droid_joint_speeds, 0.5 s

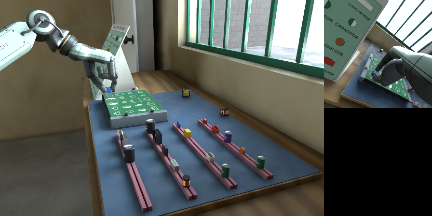R joints -40 0 117 -27 -75 34, 523 272 79, 21 5 -98, 98 6 21, 2, tips 20 41 148, 22 71 150, 8 53 78, -13 51 70. Torso joints 696. Base. Camera 551 -527 291, 18 92 -35, 98 -19 -2

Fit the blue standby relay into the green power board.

[0.00, 0.00, -0.03, 0.00, 0.03, 0.01, 1.00, 0.000, 0.000, 0.000, 0.000, 0.000, 0.000, 0.000, 0.000, 0.000, 0.000, 0.000, 0.000, 0.000, 0.000, 0.000, 0.000]
